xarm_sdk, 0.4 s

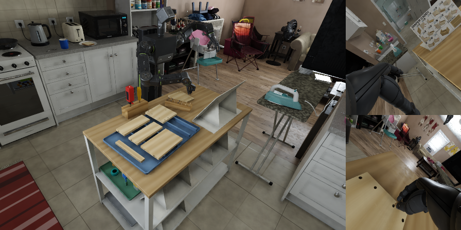R 478 -50 852, 2 3 -100, 0 100 3, 0, tips 13 32 105, 20 46 105, 6 43 105, -8 35 50, -18 34 45. L 377 371 1119, 0 -1 -100, -100 0 0, 81, tips 13 10 103, 18 -89 104, 3 -90 105, -11 -90 102, -24 -88 86. Base. Camera 1346 -1275 1646, -53 63 -57, 73 68 7
right.set_servo_cartesian([477.9, -49.9, 852.0, 178.0, 1.2, 179.9])
right.set_gripper_position(0)
right.move_thumb(13.3, 32.3, 104.7)
right.move_index(20.0, 45.6, 105.1)
right.move_middle(5.5, 43.2, 104.9)
right.move_ring(-8.2, 35.3, 49.7)
right.move_little(-18.4, 34.2, 45.3)
left.set_servo_cartesian([377.2, 370.7, 1119.5, -179.9, -0.4, -90.0])
left.set_gripper_position(850)
left.move_thumb(12.6, 10.4, 103.3)
left.move_index(17.7, -89.0, 104.2)
left.move_middle(3.3, -89.5, 105.2)
left.move_ring(-10.5, -90.1, 102.1)
left.move_little(-23.7, -87.9, 85.7)
base.move(0.0, 0.0, 0.0)

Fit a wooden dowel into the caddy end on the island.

right.set_servo_cartesian([477.8, -49.5, 843.2, 177.5, 1.5, 179.9])
right.move_thumb(13.8, 37.4, 103.3)
right.move_index(19.1, 42.4, 104.5)
right.move_middle(5.4, 41.4, 104.0)
right.move_ring(-8.2, 35.4, 49.6)
right.move_little(-18.2, 34.2, 45.2)
left.set_servo_cartesian([377.2, 370.6, 1119.5, -179.9, -0.4, -90.0])
base.move(-0.1, 0.0, 0.0)
